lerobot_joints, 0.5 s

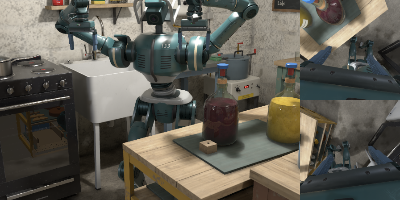R joints 146 56 -107 104 -53 111 -130, 350 -273 376, 0 1 -100, 0 -100 -1, 110. L joints 1 135 40 116 147 -97 46, 273 234 383, 0 1 -100, 0 -100 -1, 110. Torso joints 307. Base. Camera 1842 542 628, -91 -30 -29, -31 95 -2
{"right_j1.pos": 145.6, "right_j2.pos": 56.1, "right_j3.pos": -107.4, "right_j4.pos": 103.7, "right_j5.pos": -52.5, "right_j6.pos": 110.9, "right_j7.pos": -129.7, "right_grip.pos": 100, "left_j1.pos": 0.7, "left_j2.pos": 134.6, "left_j3.pos": 40.5, "left_j4.pos": 115.9, "left_j5.pos": 147.3, "left_j6.pos": -97.0, "left_j7.pos": 46.5, "left_grip.pos": 100, "t1.pos": 307.4, "forward.pos": 0.0, "left.pos": 0.0, "turn_left.pos": 0.0}

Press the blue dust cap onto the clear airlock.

{"done": true}
